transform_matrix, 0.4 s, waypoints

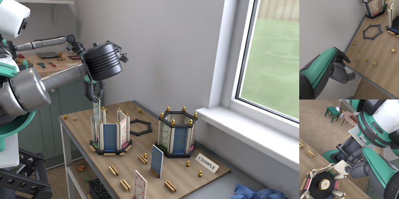R 379 19 256, 2 -6 -100, -95 -30 0, 0, tips 16 41 123, 21 56 123, 4 53 123, -10 40 66, -21 39 59. L 471 423 237, -1 0 -100, -88 48 1, 20, tips 15 -22 124, 15 -72 125, 6 -43 74, -9 -40 66, -22 -39 59. Base. Camera 119 -873 637, 46 80 -38, 87 -48 4
right matrix: 0.298 -0.955 0.017 0.379 -0.953 -0.298 -0.057 0.019 0.060 0.001 -0.998 0.256; gripper: 0.000; thumb: 0.016 0.041 0.123; index: 0.021 0.056 0.123; middle: 0.004 0.053 0.123; ring: -0.010 0.040 0.066; little: -0.021 0.039 0.059
left matrix: -0.484 -0.875 -0.007 0.471 -0.875 0.484 0.003 0.423 0.001 0.007 -1.000 0.237; gripper: 0.020; thumb: 0.015 -0.022 0.124; index: 0.015 -0.072 0.125; middle: 0.006 -0.043 0.074; ring: -0.009 -0.040 0.066; little: -0.022 -0.039 0.059
base: 0.000 0.000 0.000

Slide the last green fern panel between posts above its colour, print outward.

right matrix: 0.290 -0.956 0.048 0.375 -0.955 -0.292 -0.054 0.018 0.065 -0.030 -0.997 0.193; thumb: 0.017 0.050 0.120; index: 0.021 0.051 0.121; middle: 0.004 0.049 0.120; ring: -0.010 0.040 0.067
left matrix: -0.484 -0.875 -0.006 0.471 -0.875 0.484 0.003 0.423 0.000 0.007 -1.000 0.238; thumb: 0.015 -0.023 0.124; index: 0.015 -0.071 0.125; little: -0.021 -0.039 0.059
